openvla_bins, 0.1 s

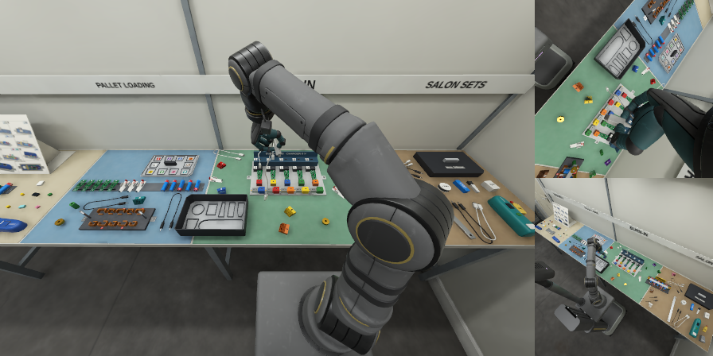R 28 -80 485, 70 40 59, -70 18 69, 4, tips 14 26 91, 16 47 92, 6 38 53. Base. Head 0 48. Camera 699, 0 -67 -74

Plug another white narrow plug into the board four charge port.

126 128 128 128 129 127 0 128 128 128 128 128 128 128 128 128 128 129 128 128 128
